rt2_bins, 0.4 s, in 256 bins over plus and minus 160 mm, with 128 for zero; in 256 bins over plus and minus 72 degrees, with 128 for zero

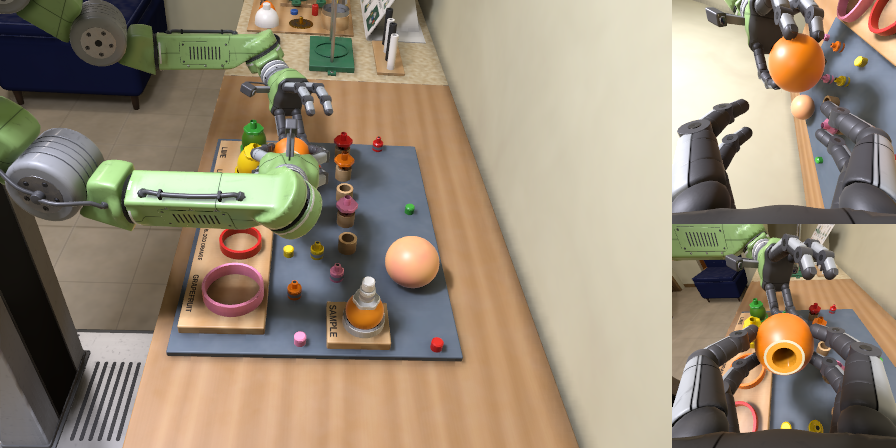R 498 -23 1038, 0 93 -37, 100 0 0, 54, tips 19 -34 146, 18 36 146, -18 35 146, -18 -35 146. L 531 60 1047, 42 -89 -18, -25 8 -97, 79, tips 19 48 147, 18 -47 147, -18 -47 147, -18 48 147. Base. Camera 519 -843 1604, 6 76 -65, 100 -3 6

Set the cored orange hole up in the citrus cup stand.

0 108 138 111 92 128 128 176 128 128 128 128 128 128 128 128 128 128 128 128 145 145 113 146 158 154 94 128 128 128 128 128 128 128 128 128 128 128 128 128 128 128
